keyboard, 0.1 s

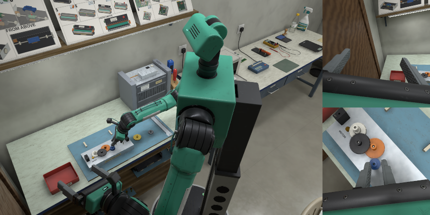R -264 1172 1006, -50 87 -3, -8 -1 100, 23. L -228 656 427, -80 7 59, 57 37 73, 110. Base. Camera 1278, 1 66 75, 100 -2 0

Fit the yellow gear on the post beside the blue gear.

R> d15 r3 w14 e2 z3
